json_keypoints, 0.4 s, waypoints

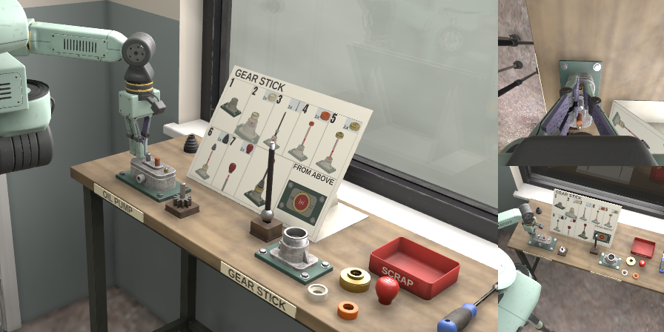R 557 153 76, 0 0 -100, 98 19 0, 6. Base. Camera -100 -1219 700, 53 75 -40, 82 -56 5
{"arm": {"points": [557.4, 153.2, 196.4, 544.4, 150.8, 76.4, 570.2, 155.8, 76.3]}, "base": [0.0, 0.0, 0.000]}

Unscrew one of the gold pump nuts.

{"arm": {"points": [556.6, 152.4, 196.4, 536.0, 150.9, 76.4, 577.1, 154.5, 76.4]}, "base": [0.0, 0.1, 0.000]}
